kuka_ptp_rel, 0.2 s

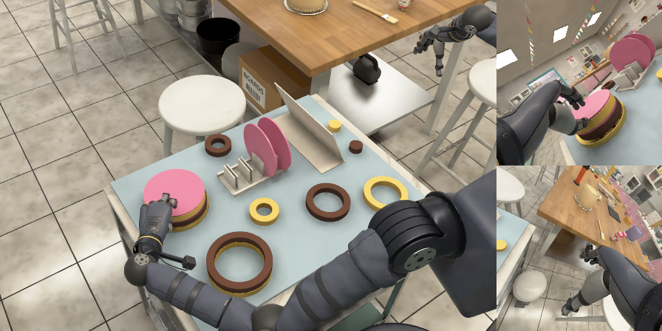R joints 85 43 -70 87 -119 79 -138, 660 -230 262, 0 0 -100, 100 0 0, 96, tips 15 -12 123, 21 106 124, 4 106 125, -13 107 122, -28 104 102. L joints -3 45 41 66 112 -71 -81, 469 602 105, 63 -26 -73, -66 30 -68, 22, tips 15 -28 125, 24 -65 126, 6 -66 125, -10 -41 66, -22 -39 59. Torso joints 685. Base. Camera -323 652 1128, 64 -21 -74, -31 -95 0

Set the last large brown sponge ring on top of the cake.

R: PTP_REL {A1 -0.01, A2 -0.02, A3 0.00, A4 -0.06, A5 0.01, A6 -0.02, A7 -0.04}
L: PTP_REL {A1 -3.54, A2 2.83, A3 0.35, A4 2.83, A5 -0.93, A6 -3.95, A7 1.21}
L: GRIP(29.1)
